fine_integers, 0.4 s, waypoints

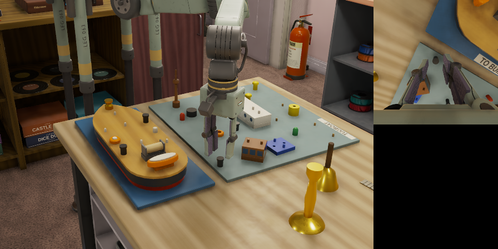R 860 -105 58, 0 0 -100, -90 -44 0, 34. Base. Camera 1593 -656 587, -75 47 -46, 53 85 0
85975,-10518,5835,-26651,16603,3,3373,0,0,0

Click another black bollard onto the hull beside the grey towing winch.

85977,-10405,3860,-26653,16578,-8,3373,-14,8,1
